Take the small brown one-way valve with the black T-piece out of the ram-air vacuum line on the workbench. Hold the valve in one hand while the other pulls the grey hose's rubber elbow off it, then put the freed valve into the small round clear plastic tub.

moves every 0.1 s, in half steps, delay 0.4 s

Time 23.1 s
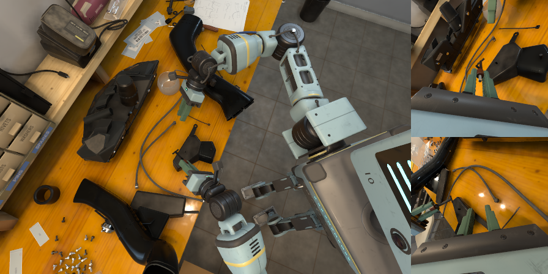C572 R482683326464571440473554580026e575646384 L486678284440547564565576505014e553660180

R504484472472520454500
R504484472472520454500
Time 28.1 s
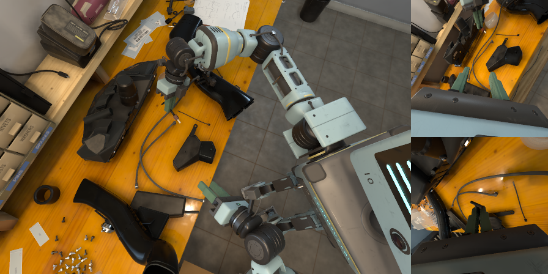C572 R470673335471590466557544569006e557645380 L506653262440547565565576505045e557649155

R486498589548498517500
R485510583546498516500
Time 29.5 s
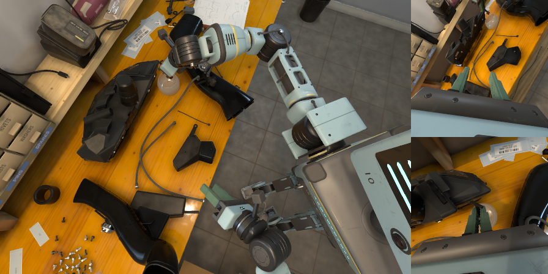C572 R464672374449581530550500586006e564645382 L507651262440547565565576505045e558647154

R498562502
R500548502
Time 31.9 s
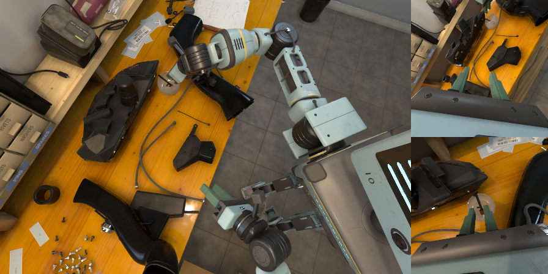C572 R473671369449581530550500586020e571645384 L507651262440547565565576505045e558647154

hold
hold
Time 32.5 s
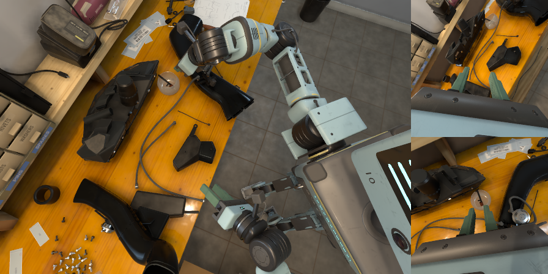C572 R481656365449581530550500586020e570644383 L507651262440547565565576505045e558647154

hold
hold
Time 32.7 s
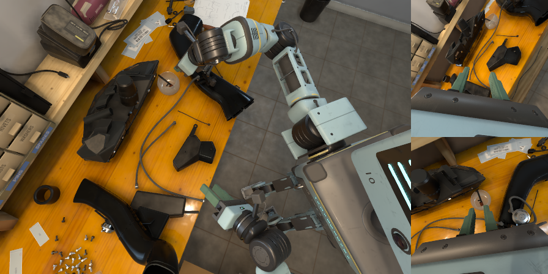C572 R480656365449581530550500586020e570644383 L507651262440547565565576505045e558647154

hold
hold
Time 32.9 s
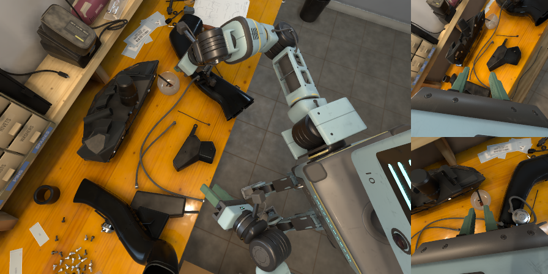C572 R480656365449581530550500586020e570644383 L507651262440547565565576505045e558647154

hold
hold
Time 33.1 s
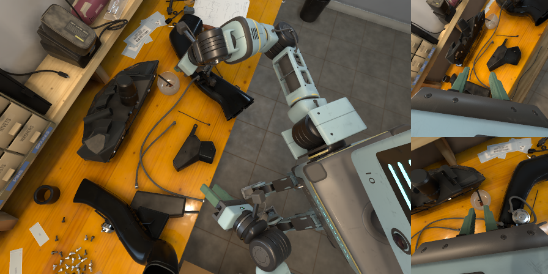C572 R480656365449581530550500586020e570644383 L507651262440547565565576505045e558647154

hold
hold
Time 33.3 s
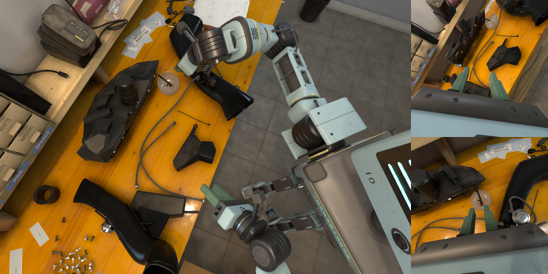C572 R480656365449581530550500586020e570644383 L507651262440547565565576505045e558647154

done
